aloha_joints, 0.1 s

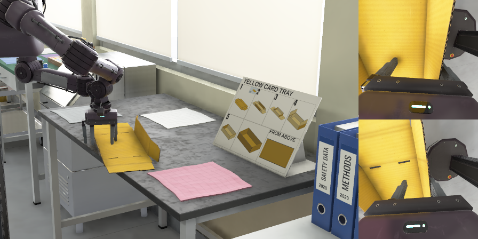R joints 58 37 -96 103 -68 -29 60, 344 -111 856, -2 4 -100, -100 -2 2, 61. L joints -9 8 -32 98 -19 -85 -38, 337 45 814, 2 0 -100, -100 -2 -2, 110. Torso joints 860. Base. Camera 343 -2146 1523, 14 95 -28, 99 -14 0
[-0.149, 0.134, -0.551, 1.716, -0.324, -1.491, -0.663, 1.00, 1.008, 0.648, -1.673, 1.803, -1.186, -0.498, 1.042, 0.55, 0.860, 0.000, 0.000, 0.000]

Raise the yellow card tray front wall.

[-0.152, 0.113, -0.529, 1.692, -0.335, -1.504, -0.680, 1.00, 1.028, 0.615, -1.670, 1.775, -1.233, -0.506, 1.069, 0.55, 0.859, 0.000, 0.000, 0.000]
